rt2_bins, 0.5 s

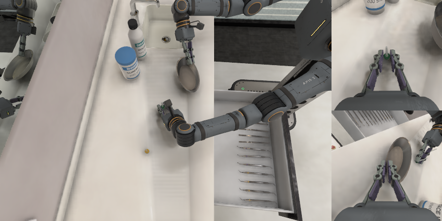R 600 112 896, -28 76 -59, 62 61 49, 5. L 708 336 857, 44 -68 -59, -84 -55 0, 18. Camera 630 663 1653, 8 -36 -93, -99 -9 -5

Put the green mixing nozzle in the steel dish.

0 128 128 128 128 128 128 254 128 127 140 129 128 128 227
